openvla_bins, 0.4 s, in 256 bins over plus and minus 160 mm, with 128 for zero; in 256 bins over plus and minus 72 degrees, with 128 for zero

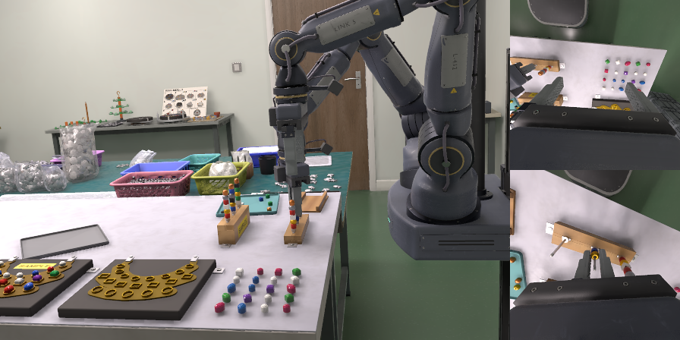R 101 97 1345, 8 97 21, 25 18 -95, 14. L 82 -15 1090, 8 97 21, -20 22 -95, 110. Base. Camera 1297, -8 -97 -21

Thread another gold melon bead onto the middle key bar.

128 130 128 128 128 128 1 128 128 128 128 128 128 255 128 128 128
